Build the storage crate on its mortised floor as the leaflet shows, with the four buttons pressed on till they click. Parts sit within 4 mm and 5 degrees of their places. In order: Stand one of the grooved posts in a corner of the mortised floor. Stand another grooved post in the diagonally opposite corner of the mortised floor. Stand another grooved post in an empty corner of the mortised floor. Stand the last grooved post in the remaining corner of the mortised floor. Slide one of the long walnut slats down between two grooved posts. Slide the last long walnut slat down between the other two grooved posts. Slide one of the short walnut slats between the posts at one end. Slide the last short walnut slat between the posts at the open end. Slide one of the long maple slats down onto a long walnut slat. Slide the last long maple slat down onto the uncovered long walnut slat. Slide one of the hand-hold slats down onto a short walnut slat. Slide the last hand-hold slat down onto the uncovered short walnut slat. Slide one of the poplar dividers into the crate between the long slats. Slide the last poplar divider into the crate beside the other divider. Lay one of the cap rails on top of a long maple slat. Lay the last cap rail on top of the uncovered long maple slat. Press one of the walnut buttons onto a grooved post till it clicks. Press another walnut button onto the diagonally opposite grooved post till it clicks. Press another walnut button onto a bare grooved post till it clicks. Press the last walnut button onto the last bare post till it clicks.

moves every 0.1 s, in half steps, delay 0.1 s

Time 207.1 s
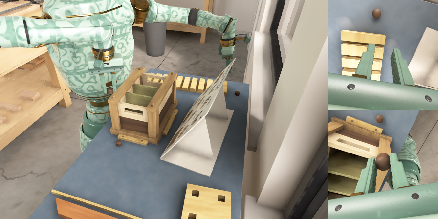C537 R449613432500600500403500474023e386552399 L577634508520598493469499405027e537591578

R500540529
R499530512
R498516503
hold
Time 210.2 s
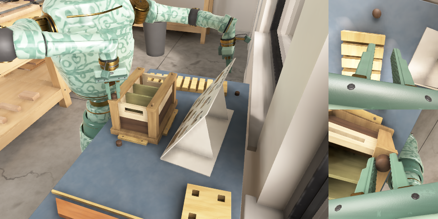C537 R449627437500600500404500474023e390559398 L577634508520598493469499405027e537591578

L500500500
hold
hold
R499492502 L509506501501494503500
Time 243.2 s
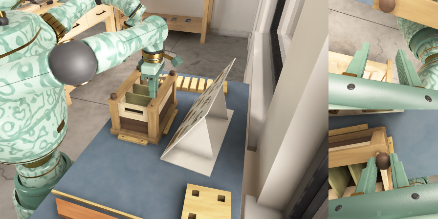C537 R488614422500600499475499403023e451554360 L454614498475597506475500403044e419557547

R498534511
R499522502
hold
hold
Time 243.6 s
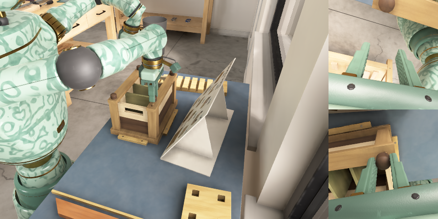C537 R487620425500600499475499403023e452559363 L454614497475597506475500403044e418557547

hold
hold
hold
R499500497
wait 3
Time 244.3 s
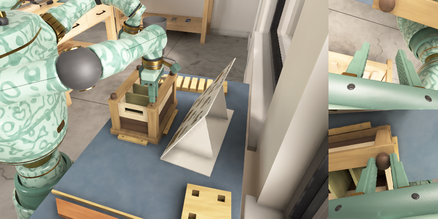C537 R487621424500600499475500403023e452559362 L454614497475597506475500403044e418557547

R497500501
R496502499
R493506500501502498500
R493508500
R496510499
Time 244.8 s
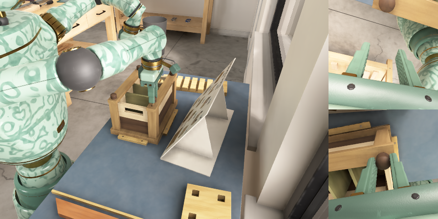C537 R487621424500600500474500403023e452559362 L454614497475597506475500403044e418557547

R498510499
R498510499
R497510501
R497510501
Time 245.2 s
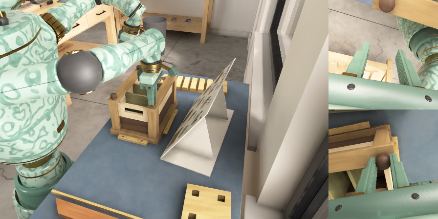C537 R486624424501600500474500404023e452560361 L454614497475597506475500403044e418557547

R498512499
R500512500
R500512500
R497512501
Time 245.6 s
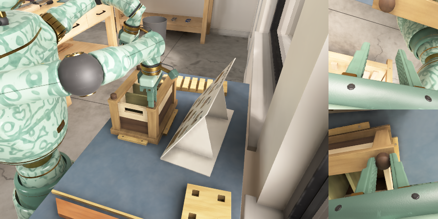C537 R487626424501600500474500404023e453562361 L454614497475597506475500403044e418557547

R498514499
R498516499
R498518499
R498516499
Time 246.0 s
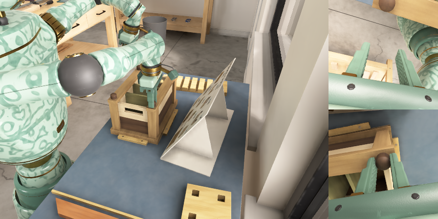C537 R487626424501600500473501404023e453562361 L454614497476597506475500403044e418557547

R498514499
hold
hold
hold
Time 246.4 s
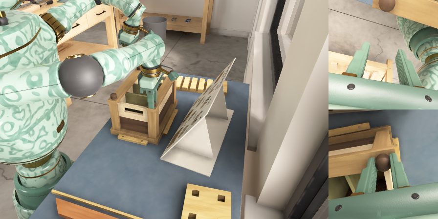C537 R487627424501600500473500404022e453563361 L454614497476597506475500403044e418557547

R500500500500500500500
hold
hold
hold
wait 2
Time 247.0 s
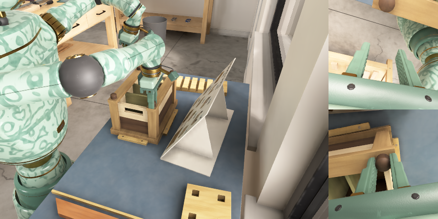C537 R487627424501600500473500404022e453563361 L454614497476597506475500403044e418557547

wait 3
R500498500500500500522
hold
hold
R498500499
R498496499
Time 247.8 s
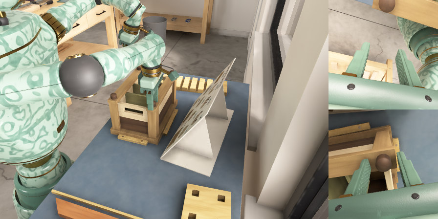C537 R487627424501600500473500404044e453562361 L454614497475597506475500403044e418557547

R497488498
R496470499
R496448499
R491430496
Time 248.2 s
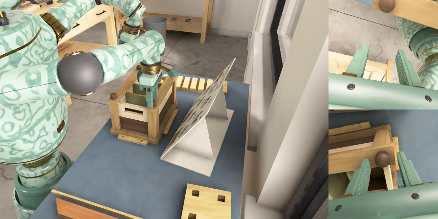C537 R486622424501600500473500404044e452559361 L454614497475597506475500403044e418557547

R482416491
R465426484
R446452474499500502500
R429484465
